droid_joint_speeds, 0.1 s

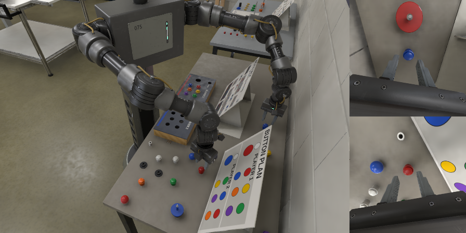R joints 83 -6 -118 54 -63 10 53, 587 -37 73, 0 0 -100, 98 18 0, 40. L joints 86 39 -125 69 -54 10 54, 571 429 67, 0 0 -100, -94 -34 0, 40. Torso joints 881. Base. Camera 975 -429 907, -60 38 -70, 55 84 -1

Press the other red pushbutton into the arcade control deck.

[0.01, 0.02, 0.01, 0.04, 0.00, -0.02, 0.02, 0.64, -0.13, -0.05, 0.01, -0.11, 0.08, -0.02, -0.02, 0.63, 0.000, 0.000, 0.000, 0.00]
